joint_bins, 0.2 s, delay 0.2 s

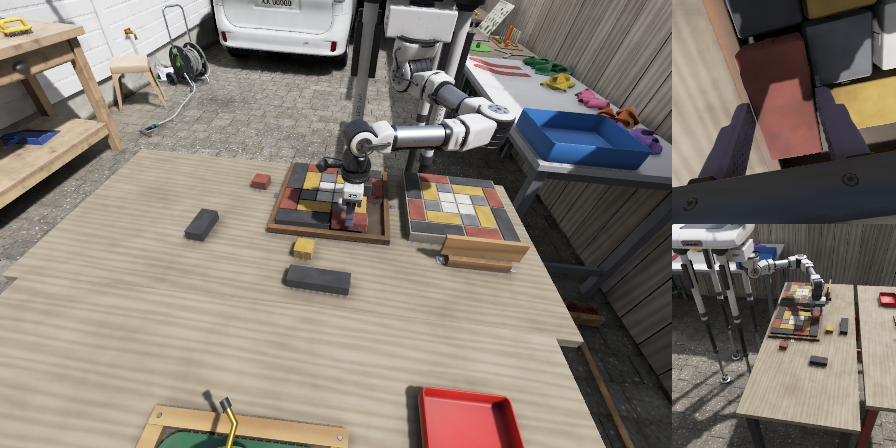R joints -35 87 90 107 92 91 19, 702 -151 861, 0 -1 -100, -100 0 0, 49. Torso joints 615. Base. Camera 1338 -164 1405, -74 -3 -68, -9 99 6

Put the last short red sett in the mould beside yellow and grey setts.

128 127 129 128 129 127 128 90 128 128 128 128
